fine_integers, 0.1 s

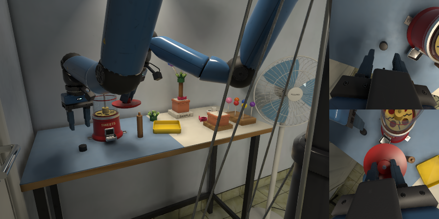R 503 72 199, 33 22 -92, 56 -83 0, 31. L 584 231 105, 9 0 -100, 3 -100 0, 45. Camera -177 426 373, 75 -59 -28, -62 -79 -1
50309,7217,19927,-28326,-8739,-5831,3096,58368,23093,10477,-31363,-456,-1418,4547

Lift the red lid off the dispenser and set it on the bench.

48937,6965,16378,-28243,-8927,-5844,2100,58886,22744,15200,-31321,-323,-2475,4547
